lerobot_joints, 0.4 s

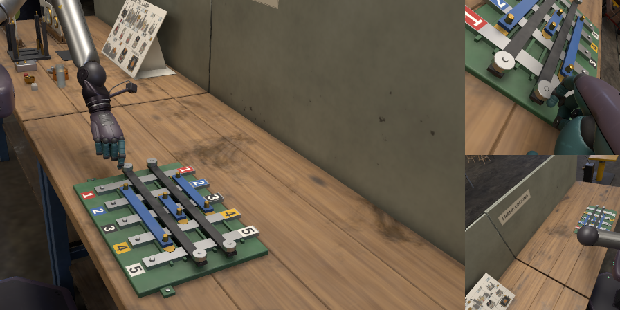R joints -33 66 -47 126 57 5 41, 364 -170 39, 0 0 -100, 0 -100 0, 40, tips 15 10 114, 14 87 115, 6 44 75, -10 40 66, -21 39 59. Torso joints 768. Base. Camera -17 -1390 702, 47 76 -45, 86 -50 5
{"j1.pos": -33.1, "j2.pos": 65.6, "j3.pos": -46.5, "j4.pos": 126.2, "j5.pos": 56.7, "j6.pos": 5.5, "j7.pos": 40.7, "grip.pos": 42, "thumb_x.pos": 15.3, "thumb_y.pos": 10.1, "thumb_z.pos": 113.9, "index_x.pos": 13.5, "index_y.pos": 87.0, "index_z.pos": 115.4, "middle_x.pos": 5.6, "middle_y.pos": 43.6, "middle_z.pos": 74.7, "ring_x.pos": -9.7, "ring_y.pos": 40.5, "ring_z.pos": 65.9, "little_x.pos": -21.0, "little_y.pos": 38.8, "little_z.pos": 59.2, "t1.pos": 768.3, "forward.pos": 0.0, "left.pos": 0.0, "turn_left.pos": 0.0}

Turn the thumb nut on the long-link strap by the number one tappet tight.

{"j1.pos": -33.0, "j2.pos": 69.5, "j3.pos": -50.7, "j4.pos": 120.1, "j5.pos": 56.9, "j6.pos": 11.5, "j7.pos": 40.5, "grip.pos": 39, "thumb_x.pos": 15.3, "thumb_y.pos": 10.0, "thumb_z.pos": 113.9, "index_x.pos": 13.9, "index_y.pos": 79.9, "index_z.pos": 114.3, "middle_x.pos": 5.6, "middle_y.pos": 43.7, "middle_z.pos": 74.8, "ring_x.pos": -9.8, "ring_y.pos": 40.3, "ring_z.pos": 65.4, "little_x.pos": -20.7, "little_y.pos": 38.8, "little_z.pos": 59.2, "t1.pos": 769.2, "forward.pos": 0.4, "left.pos": 0.3, "turn_left.pos": 0.0}
